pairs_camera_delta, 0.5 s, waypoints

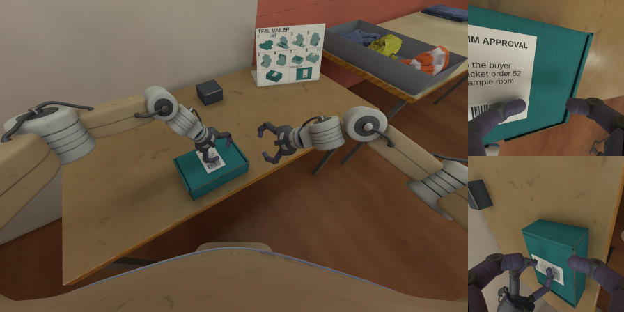R 97 -40 603, -53 6 84, 23 97 8, 49, tips 0 -33 131, 0 33 132. L -41 -14 656, 43 35 83, 65 -76 -2, 45, tips 0 31 130, 0 -31 133. Base. Head 0 55. Camera 631, 0 -57 -82

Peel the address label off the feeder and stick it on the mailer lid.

R: position x=+0 y=+1 z=+0 rotation rx=+0.0 ry=+0.1 rz=+0.0 grip=+1 thumb thumb_x=+0 thumb_y=+0 thumb_z=+0 index index_x=+0 index_y=+0 index_z=+0 | L: position x=+4 y=+16 z=+6 rotation rx=+0.1 ry=+0.3 rz=-0.3 grip=-1 thumb thumb_x=+0 thumb_y=-1 thumb_z=+0 index index_x=+0 index_y=+1 index_z=-2 | base forward=+0 left=+0 turn_left=+0.0
